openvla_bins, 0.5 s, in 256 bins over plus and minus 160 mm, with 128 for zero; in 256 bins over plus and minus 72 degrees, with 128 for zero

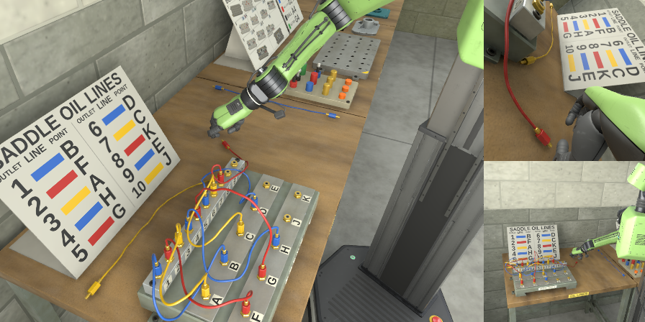R -57 -79 1104, -26 44 86, -86 30 -42, 14, tips 17 27 107, 17 68 108, 7 44 74, -10 41 67. Base. Camera 706, 3 -76 -65

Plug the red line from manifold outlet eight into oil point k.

128 128 128 128 128 128 39 128 128 128 128 128 128 128 128 128 128 128 128 128 128 128
